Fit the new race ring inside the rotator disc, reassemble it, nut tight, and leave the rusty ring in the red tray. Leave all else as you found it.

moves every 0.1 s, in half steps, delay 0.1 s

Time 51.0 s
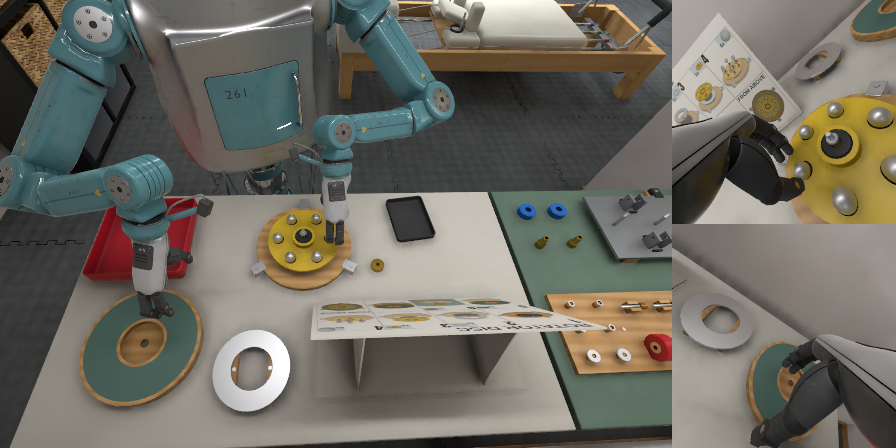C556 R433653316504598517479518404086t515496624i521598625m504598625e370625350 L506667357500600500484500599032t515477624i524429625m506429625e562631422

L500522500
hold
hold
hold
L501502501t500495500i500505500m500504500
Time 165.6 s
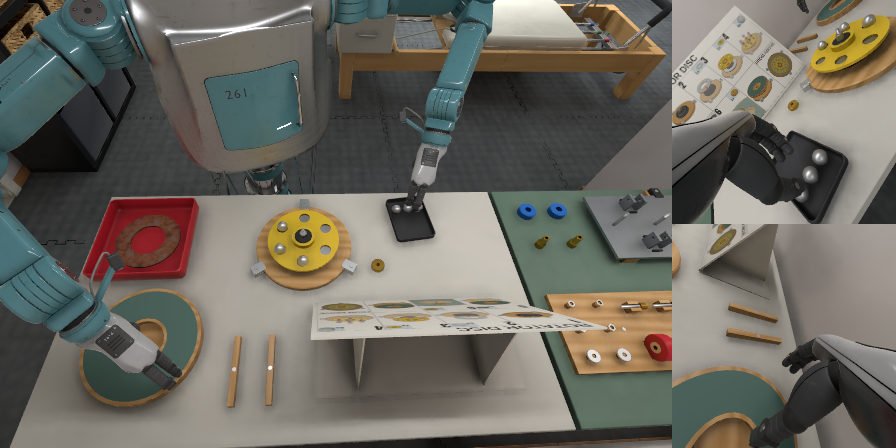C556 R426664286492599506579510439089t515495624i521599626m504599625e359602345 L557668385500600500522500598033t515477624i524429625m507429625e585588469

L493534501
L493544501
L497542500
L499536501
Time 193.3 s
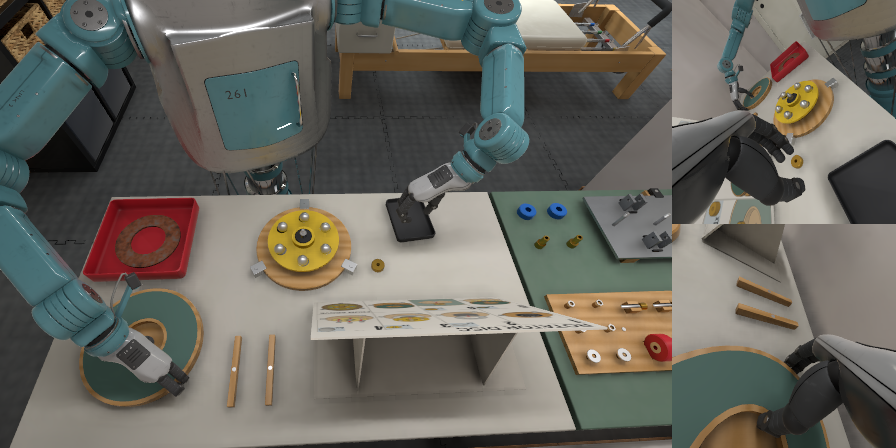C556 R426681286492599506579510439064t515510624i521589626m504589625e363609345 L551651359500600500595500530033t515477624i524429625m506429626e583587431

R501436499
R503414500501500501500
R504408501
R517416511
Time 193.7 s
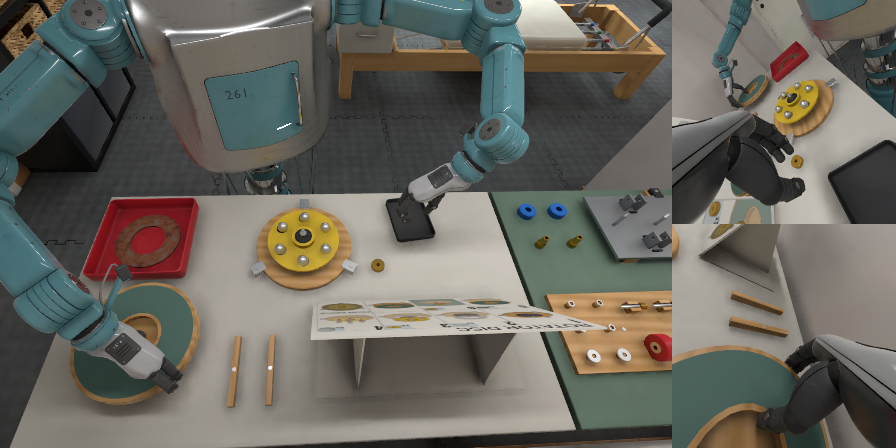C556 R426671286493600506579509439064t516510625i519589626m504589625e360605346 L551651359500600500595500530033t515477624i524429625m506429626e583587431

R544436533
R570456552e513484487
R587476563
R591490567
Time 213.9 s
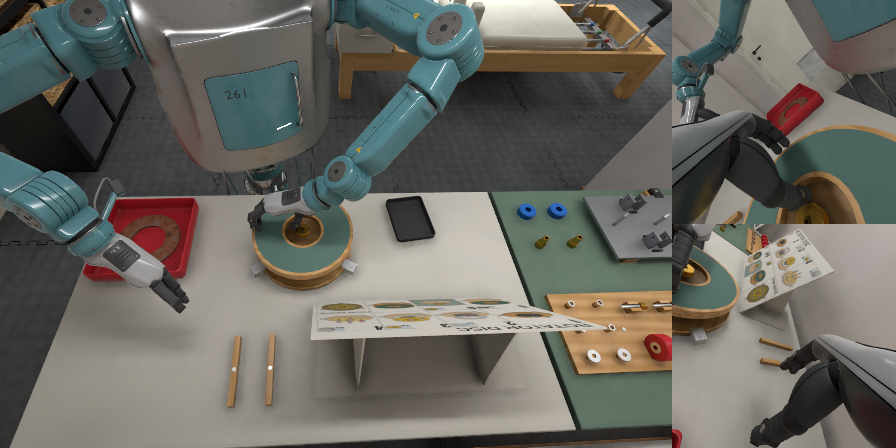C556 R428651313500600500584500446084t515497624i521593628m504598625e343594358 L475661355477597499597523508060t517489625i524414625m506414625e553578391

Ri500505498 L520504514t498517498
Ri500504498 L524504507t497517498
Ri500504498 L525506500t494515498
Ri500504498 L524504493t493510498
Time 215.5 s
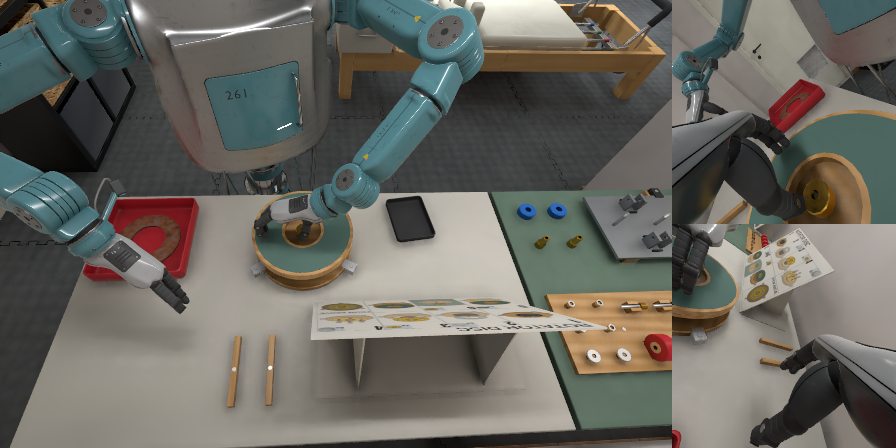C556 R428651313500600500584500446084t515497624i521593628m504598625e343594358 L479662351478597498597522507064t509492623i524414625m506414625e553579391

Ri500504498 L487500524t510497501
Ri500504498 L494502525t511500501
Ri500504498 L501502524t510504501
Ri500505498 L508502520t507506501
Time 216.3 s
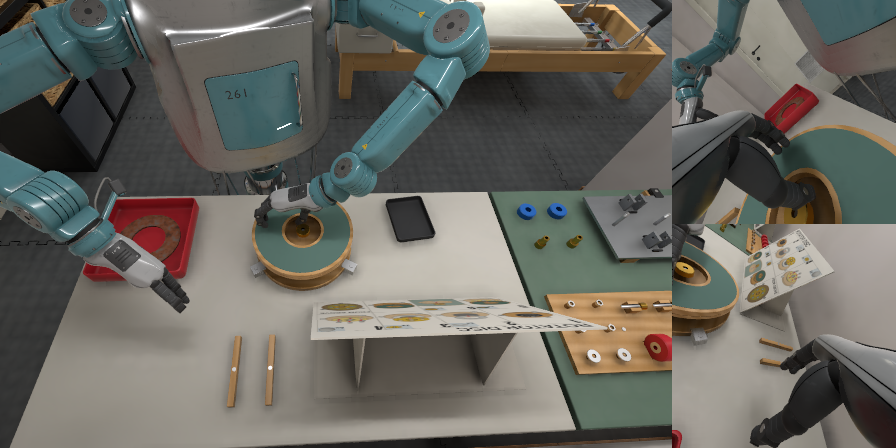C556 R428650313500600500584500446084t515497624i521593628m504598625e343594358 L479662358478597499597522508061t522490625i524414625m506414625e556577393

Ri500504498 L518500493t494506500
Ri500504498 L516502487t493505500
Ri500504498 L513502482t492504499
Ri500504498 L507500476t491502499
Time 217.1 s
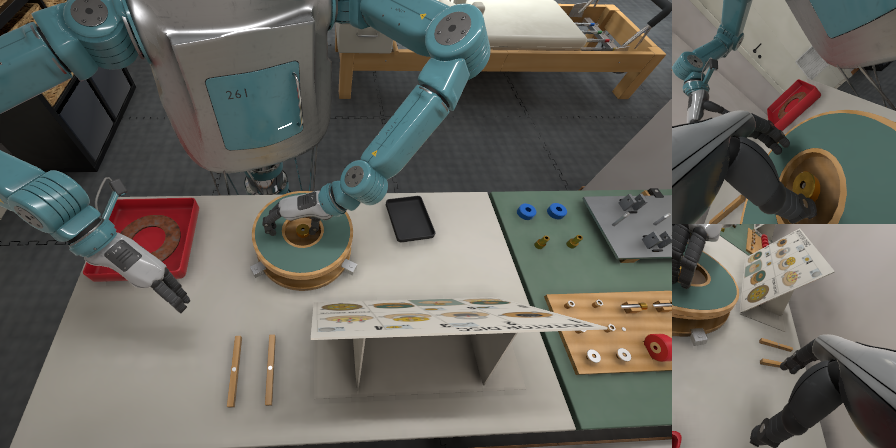C556 R429650313500600500584500446084t515497624i521593628m504598625e343594358 L483663353478598499597522508072t514501624i524414625m506414625e556578393

Ri500504498 Lt498490500
Ri500504498 Lt501490500
Ri501504498 Lt504492500
Ri501504498 Lt506494501
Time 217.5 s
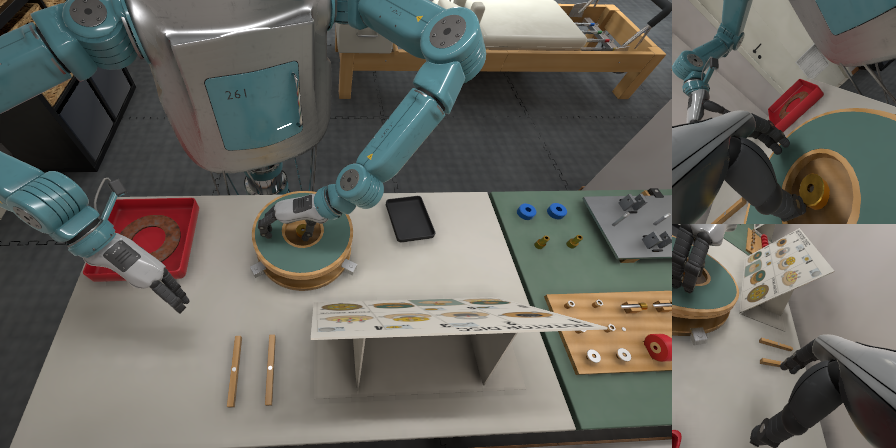C556 R428650313500600500584500446084t515497624i521593628m504598625e343594358 L481663351478597499597522508065t507494623i524414625m506414625e555579392

Ri501504498 L494498503t508495501
Ri500504498 L489498503t509496501
Ri500504498 L480500503t510496501
Ri500505498 L477500508t510496501
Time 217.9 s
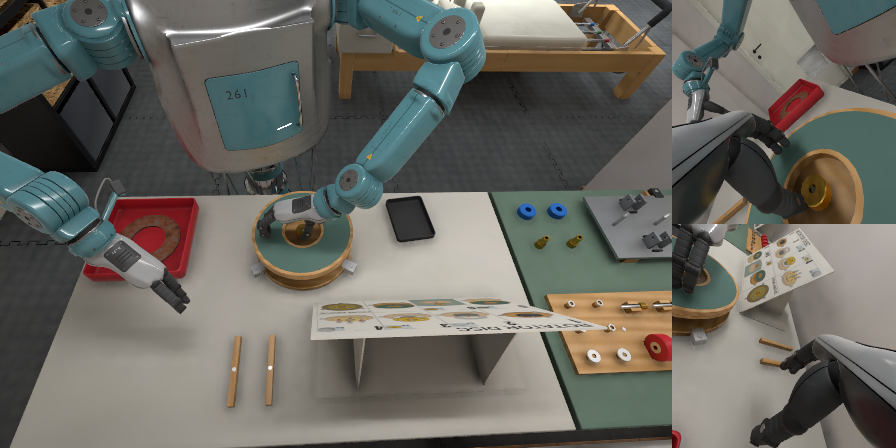C556 R428651313500600500584500446084t515497624i521593628m504598625e343594358 L480662351478597498597522507063t509492624i524414625m506414625e554579392

Ri500505498 L479500515t511496501
Ri500505498 L483500522t511498501
Ri500504498 L488502525t512500501
Ri500504498 L497502525t510504500
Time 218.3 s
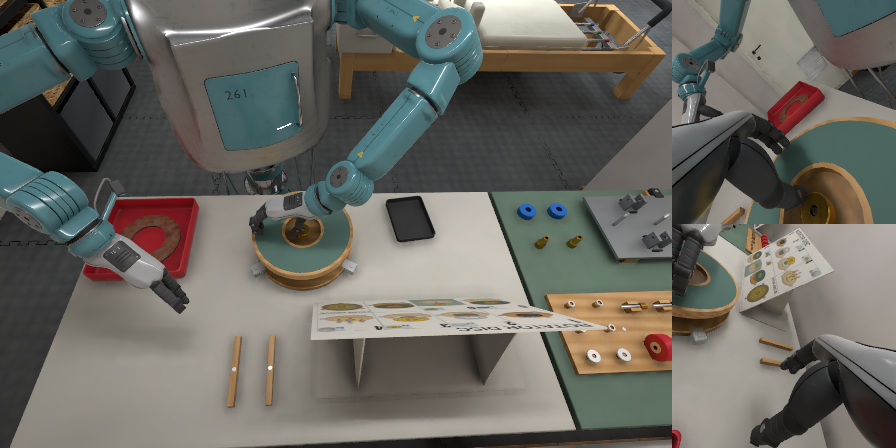C556 R428651313500600500584500446084t515497624i521593628m504598625e343594358 L476662353478597498597522507056t515485625i524414625m506414625e553579391

Ri500504498 L504502524t506507500
Ri500504498 L511500520t502507500
Ri500504498 L515500516t496505500
Ri501504498 L520500509t493503500
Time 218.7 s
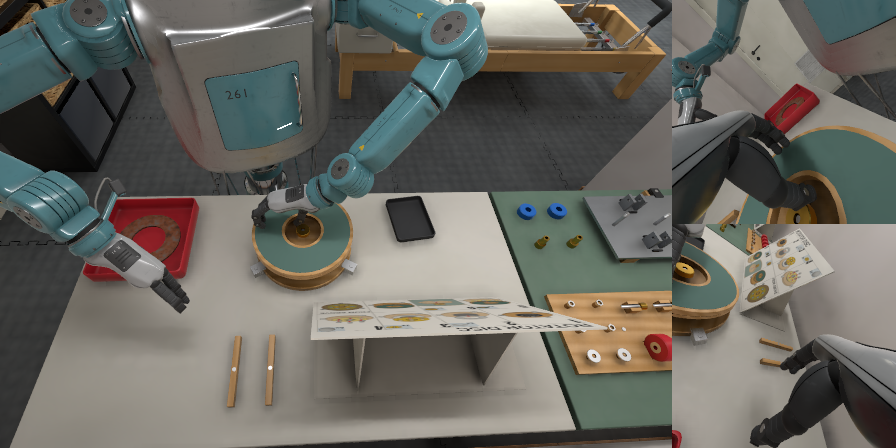C556 R428650313500600500584500446084t515497624i521593628m504598625e343594358 L477662358478597499597522508063t523491625i524414625m506414625e555578392

Ri501504498 L521500504t493501500
Ri501504498 L523502495t494501500
Ri500505498 L521502487t494501499
Ri500505498 L517500480t494501499
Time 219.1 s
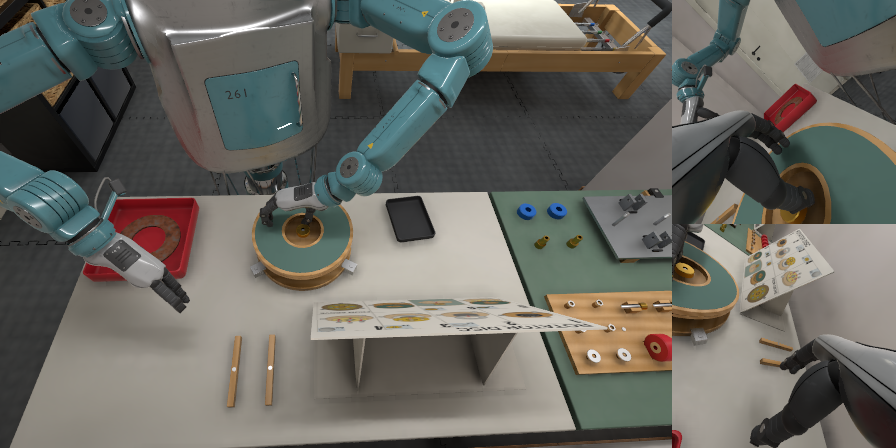C556 R428650313500600500584500446084t515497624i521593628m504598625e343594358 L481663359477597499597523508063t519492625i524414625m506414625e558577394

Ri500505498 L513500473t493502499
Ri500504498 L505500468t491501499
Ri500504498 L495500469t491498500
Ri500504498 L485500476t492495500
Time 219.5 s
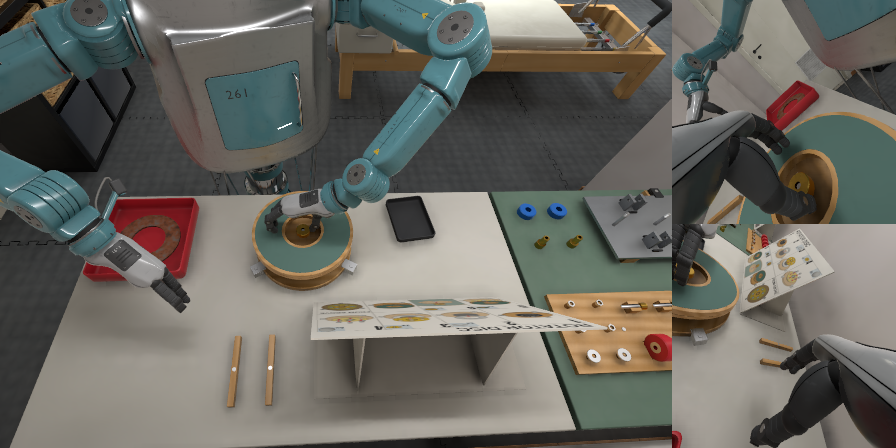C556 R428650313500600500584500446084t515497624i521593628m504598625e343594358 L484663355478597499597522508069t518498624i524414625m506414625e558578394

Ri500504498 L476500481t495493500
Ri500504498 L475500488t498492500
Ri500504498 L473500498t502493501
Ri500504498 L476500507t504495501
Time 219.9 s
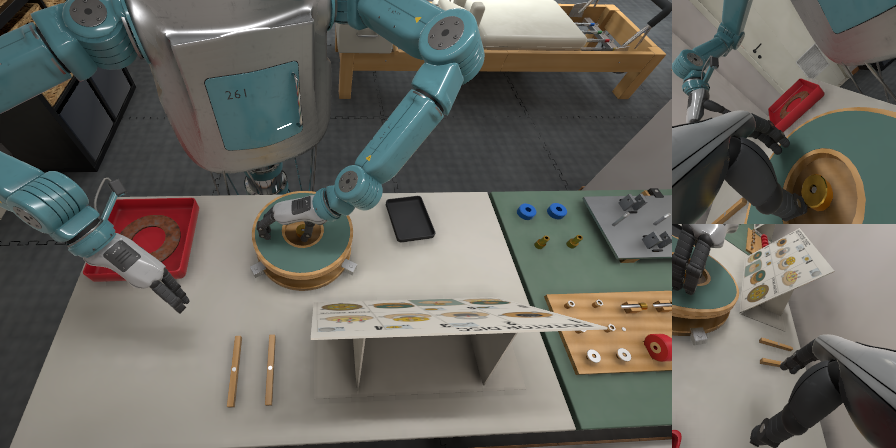C556 R428650313500600500584500446084t515497624i521593628m504598625e343594358 L480663351478597499597522508065t508494624i524414625m506414625e554579391

Ri501505498 L479500513t505496501
Ri501505498 L484500518t506498500
Ri501505498 L488500525t507499500
Ri500504498 L497500528t508501500
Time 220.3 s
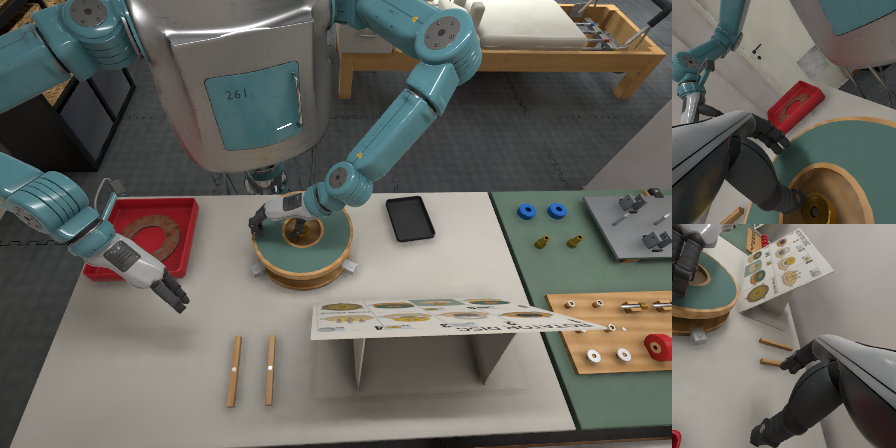C556 R428651313500600500584500446084t515497624i521593628m504598625e343594358 L476663353478597499597522508059t510488624i524414625m506414625e552579390

Ri500504498 L504500527t507504501
Ri500504498 L513500521t505506500
Ri500504498 L518502516t503506500
Ri500504498 L523502509t500505500
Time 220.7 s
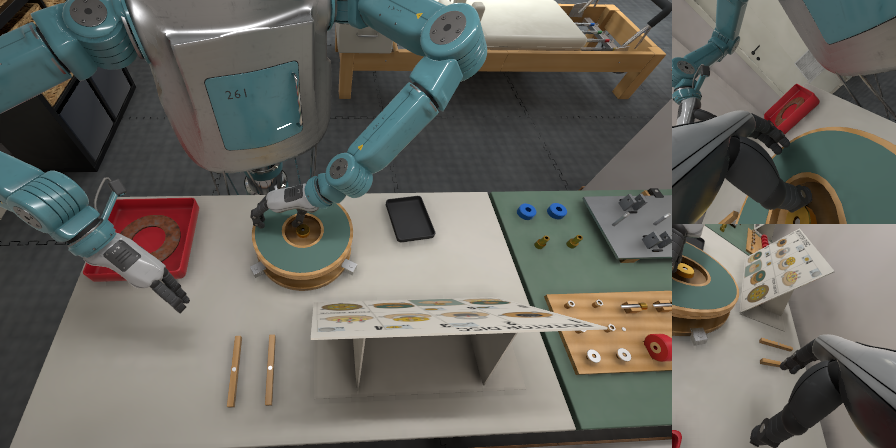C556 R428650313500600500584500446084t515497624i521593628m504598625e343594358 L477663358478597499597522508061t518489624i524414625m506414625e554578392

Ri500504498 L525502503t498505500
Ri500504498 L526500495
Ri500505498 L521500487t497503500
Ri500505498 L517500480t496502500
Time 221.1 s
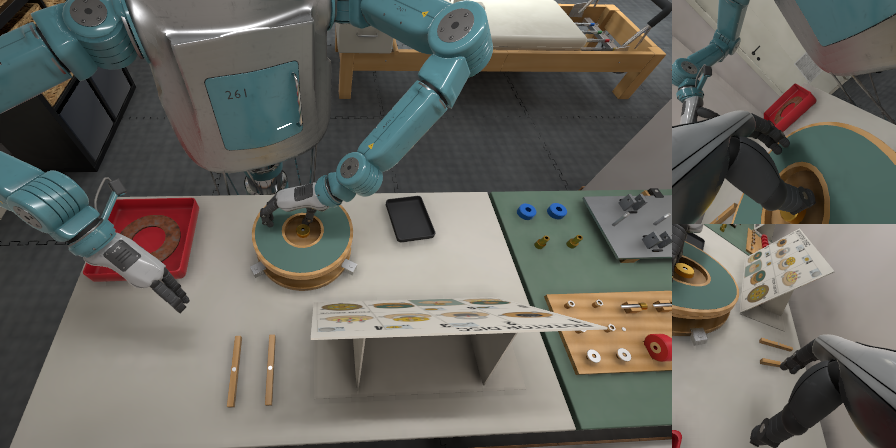C556 R428650313500600500584500446084t515497624i521593628m504598625e343594358 L482663359478597499597522508065t520493624i524414625m506414625e558578394

Ri500505498 L512500477t495500500
Ri501504498 Lt494499500
Ri501504498 L500500492t493497500
Ri501504498 Lt493496500
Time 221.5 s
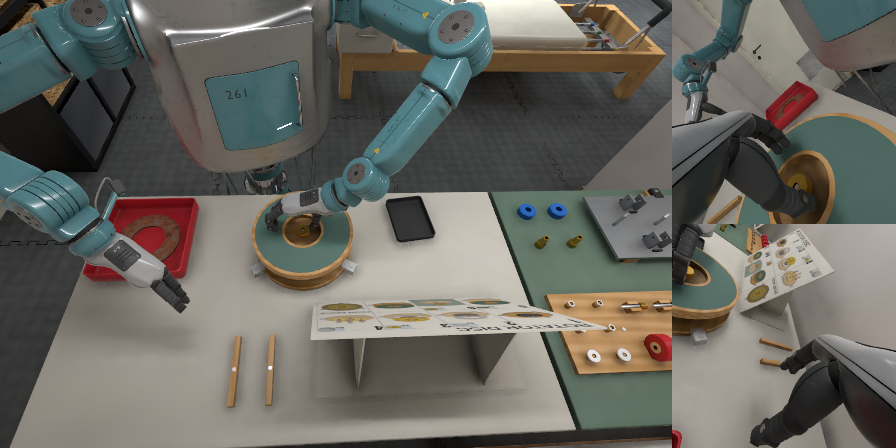C556 R428650313500600500584500446084t515497624i521593628m504598625e343594358 L484663356478597499597522508068t519497624i524414625m506414625e558578395

Ri500504498 Lt493495500
Ri500504498 Lt494494500
Ri500504498 Lt496493500
Ri500504498 Lt497492500
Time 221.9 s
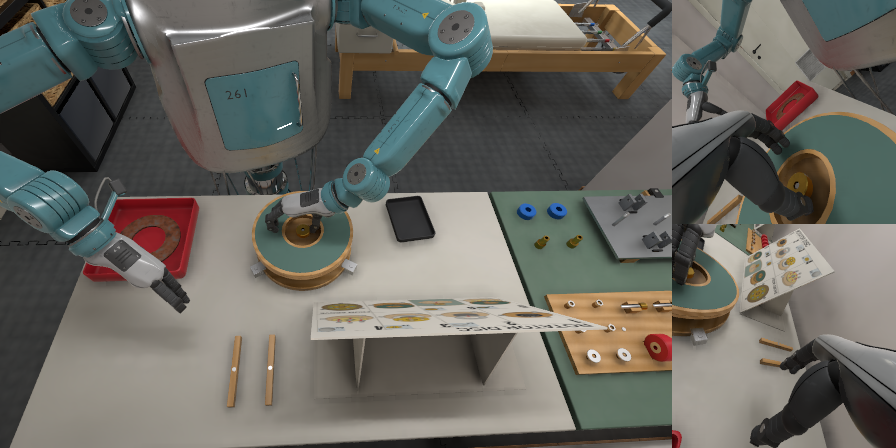C556 R428650313500600500584500446084t515497624i521593628m504598625e343594358 L484663355478597499597522508068t513497624i524414625m506414625e558578395

Ri500504498 Lt498491499
Ri500505498 L497498500t500498500i500503500m500503500
Ri500505498 L503494500t501500500i500509500m500509500
Ri500505498 L508488500500492500500t502501500i500512500m500512500
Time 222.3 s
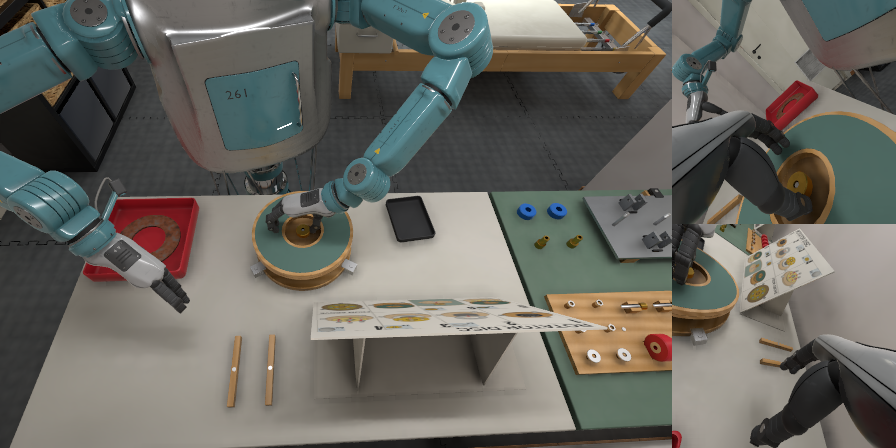C556 R428650313500600500584500446084t515497624i521593628m504598625e343594358 L484663355478597499597522508066t513496624i524415625m506415625e558578395

Ri500504498 L513484502503454492500t502498500i500508500m500508500
Ri500504498 L513484504506416483500t501491501i500499500m500500499
Ri501504498 L513490504509398480500t501485500i500501500m500501499
Ri501504498 L513500502511396483500t500495500i500504500m500504500
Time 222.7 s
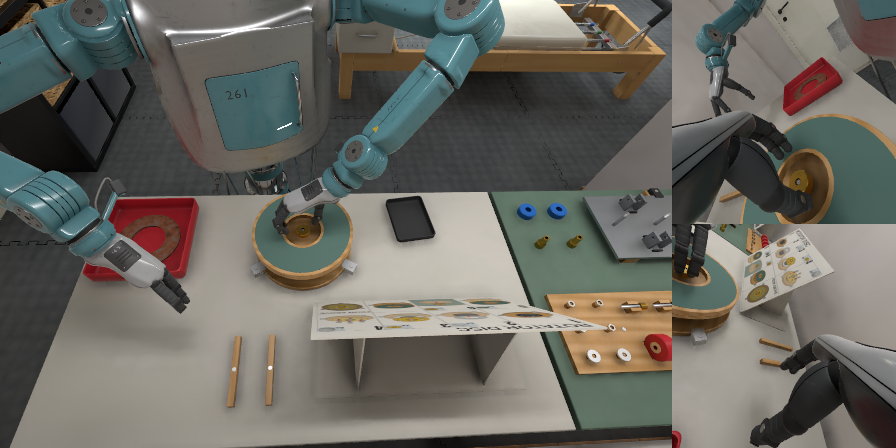C556 R428650313500600500584500446084t515497624i521593628m504598625e343594358 L487660356487599494587515546054t515492625i524423625m506423625e559570397

Ri500504498 L509504494516394485500t500494500i500505500m500504501
Ri500504498 L503502494516394487500t500496500i500504500m500503501e452498468
Ri500504498 L499500496510394493500t500495500e490554473
Ri500505498 L500502500504394496500t500495500e513606476
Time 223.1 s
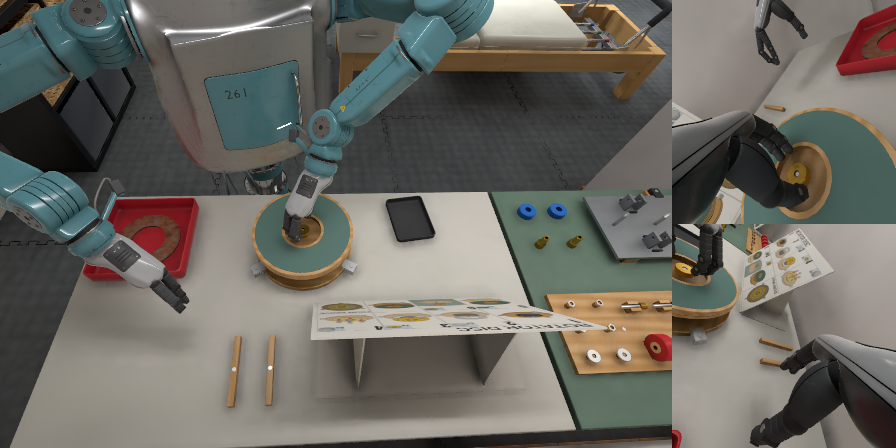C556 R428650313500600500584500446084t515497624i521593628m504598625e343593358 L489660355499600499532501595041t515484625i524428625m506427626e549561393

Ri500505498 L501502499501394499500t500499500e497632475
Ri500505498 L501502499501394499500t500495499i500502499m500503499e472614471
Ri501504498 L499508499500394500500t500497500i500499500m500501500
Ri501504498 L497514497499402499500t500496500i500501500m500502500
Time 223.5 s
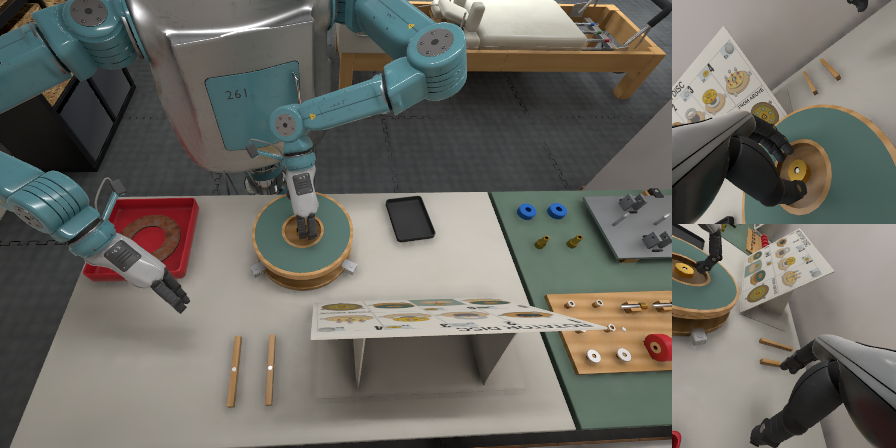C556 R428650313500600500584500446084t515497624i521593628m504598625e343594358 L490661356500600501458499591035t516480624i524430625m506429625e548583388

Ri500504498 L497522497499440499500t500499500i500499500m500499500e454540481
Ri500504498 L499526499500478500500
Ri500504498 L500516500500496500500i500499500
Ri500504498
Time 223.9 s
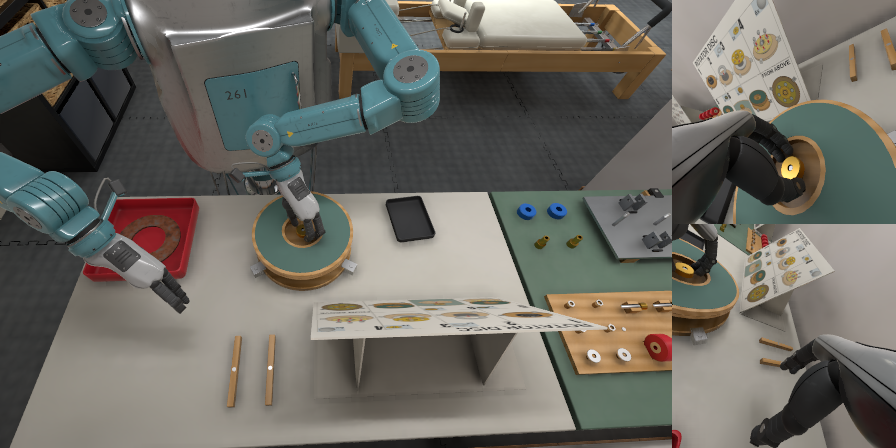C556 R428651313500600500584500446084t515497624i521593628m504598625e343594358 L490665356500600500428500570034t516478624i524429625m506429625e539592384

Ri500504498
Ri500505498
Ri500505498
Ri501505498 Lt499496500i500504500m500505500
Ri501504498
Ri501504498 Li500504500m500505500
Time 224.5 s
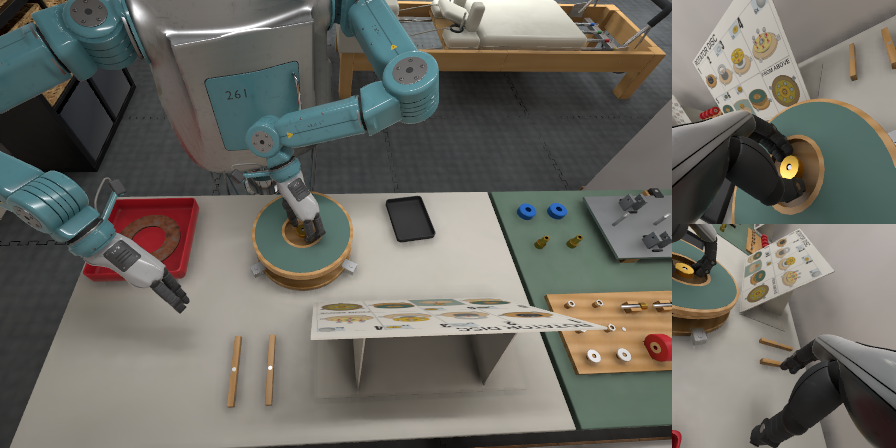C556 R428650313500600500584500446084t515497624i521593628m504598625e343594358 L489665356500600500428500570033t516477624i524429625m506429625e539593384

Ri500504498 Lt500501500i500504500m500505500
Ri500504498 Li500504500m500499500
Ri500504498 L500502500i500504500m500499500
Ri500504498 Lt501493499i499502499m500504498
Ri500504498 Lt501483496i499507498m500510497
Ri500505498 Lt501483496
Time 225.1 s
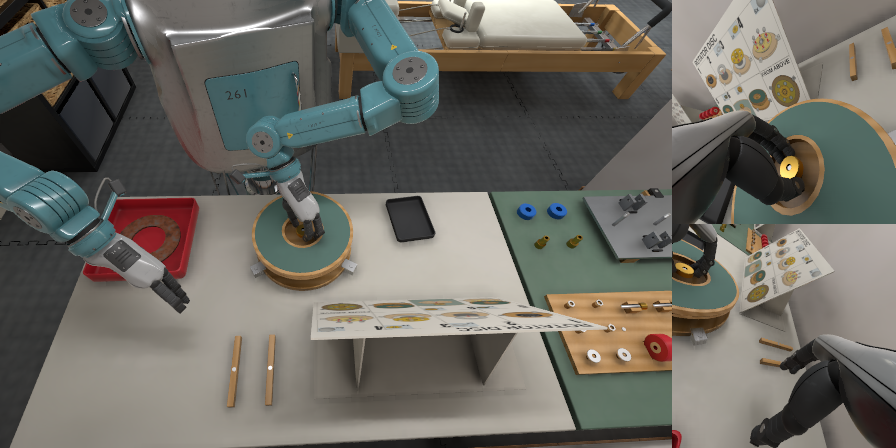C556 R428650313500600500584500446084t515497624i521593628m504598625e343594358 L490665356500600500428500570028t515476624i524434626m506432626e539593384

Ri500505498 Lt501482495i499509498m499510497
Ri500505498 L499500501500506500500t501481494i499509497m499510496
Ri500504498 L497500500500512500500
Ri500504498 L497500500500522500500t501482495
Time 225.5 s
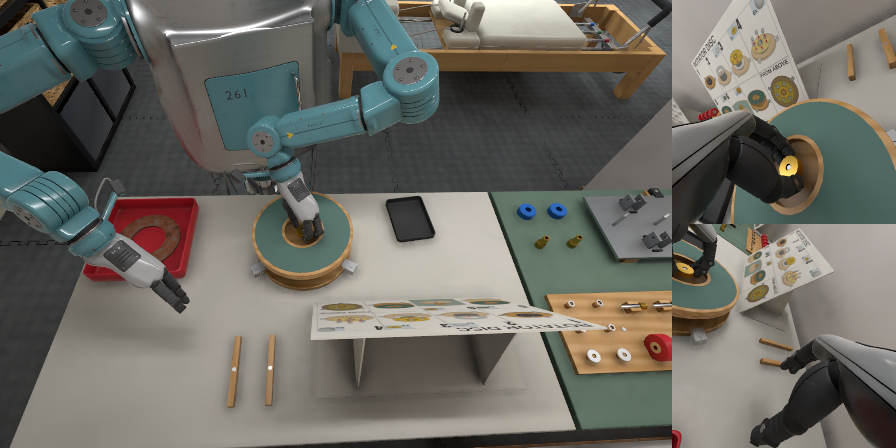C556 R428651313500600500584500446084t515497624i521593628m504598625e343594358 L489665356500600500430500571024t516473624i524435625m506434625e539593384

Ri501504498 L497500500500534500500
Ri501504498 L497500500500540500500
Ri501504498 L499500501501540501500t502479493i498510497m500512495
Ri500504498 L499498501501540501500t501481495i498509498m500511496
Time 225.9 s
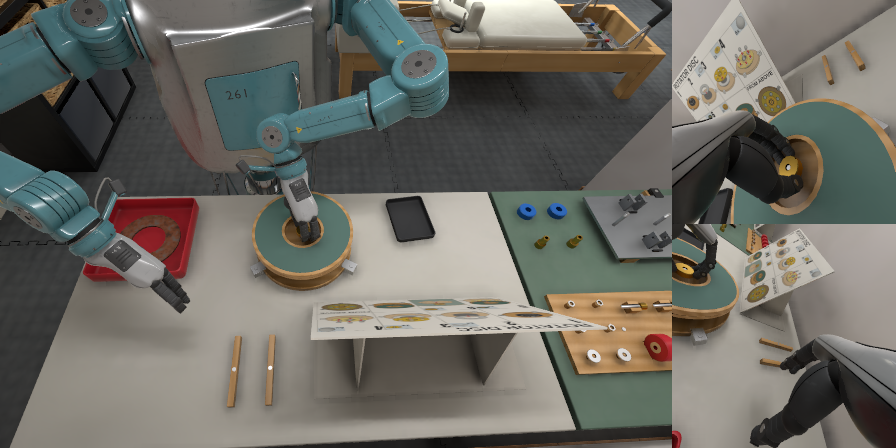C556 R428650313500600500584500446084t515497624i521593628m504598625e343594358 L489665356501600500449500586024t515473624i524435625m506434625e543591385

Ri500504498 L499498501499542501500t502479493i498510497m500512495e535494519
Ri500504498 L499498501499542501500t502476492i498512496m499513495
Ri500505498 L499500501500540500500t502478493i499510497m499512495
Ri500505498 L499500501500540500500t502476492i499512496m499513495
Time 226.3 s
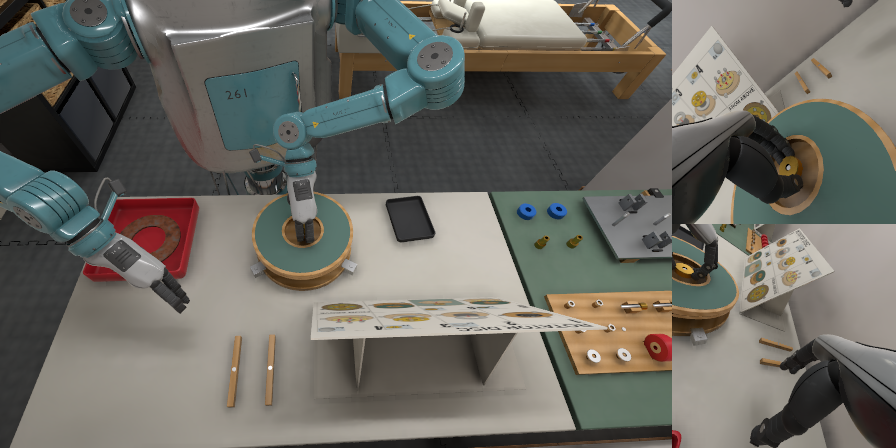C556 R428650313500600500584500446084t515497624i521593628m504598625e343594358 L489665356500600500476500597023t515473624i523435625m506434625e549589388

Ri500505498 L499498501500540500500t502479493i499510497m500512495
Ri500504498 L499498501500540500500t502481494i499509497m500511496
Ri500504498 L499498501500540500500t502478493i498511497m500513495
Ri500504498 L499498501499540501500t502480494i499509497m500512496
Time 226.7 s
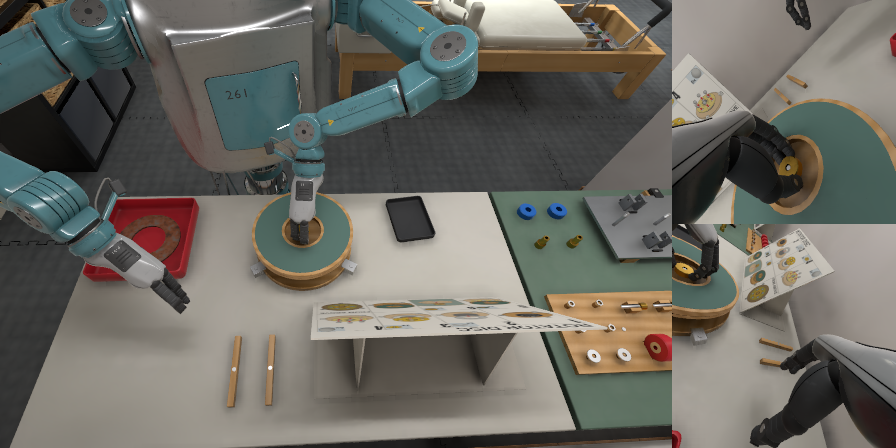C556 R428651313500600500584500446084t515497624i521593628m504598625e343594358 L489665356501600500505500600023t515473624i524435625m506434625e555586392

Ri500504498 L499498501499540501500t502482495i499508498m500511496
Ri501504498 L499498501500542500500
Ri501504498 L499500501501542501500t502479493i498510497m500512495
Ri501504498 L500500500501540501500t502476492i498511496m500514494e508468509
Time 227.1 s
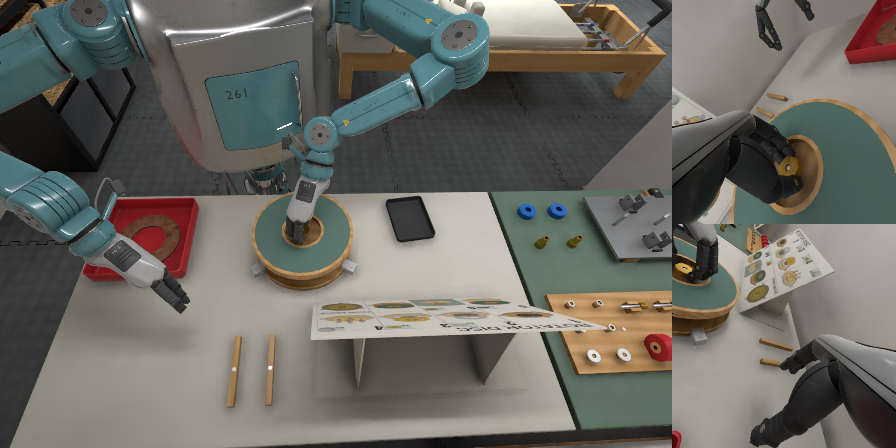C556 R428650313500600500584500446084t515497624i521593628m504598625e343594358 L489665356500600500534500594024t515473624i524435625m506434625e559583395

Ri500505498 L499498501500540500500t502478493i498510497m500512495
Ri500505498 L499498501500540500500t502482495i499508498m500511496
Ri500505498 L499498501500540500500
Ri500504498 L499500501500540500500
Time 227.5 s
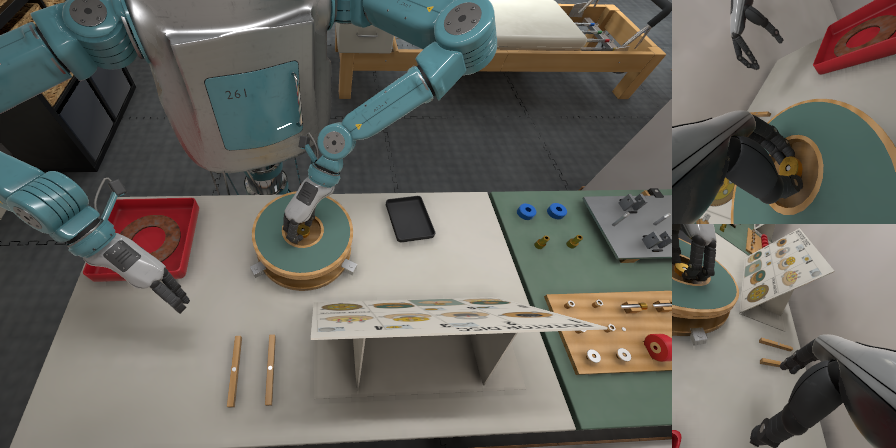C556 R428651313500600500584500446084t515497624i521593628m504598625e343594358 L489665356500600500559500580024t514473624i523435625m507434625e560576396

Ri500504498 L499500501500540500500
Ri500504498 L499500501501540501500
Ri500504498 L499500501501540501500t502478493i499509497m499512495
Ri500504498 L500500503500538500500t502480494i499508498m499511496
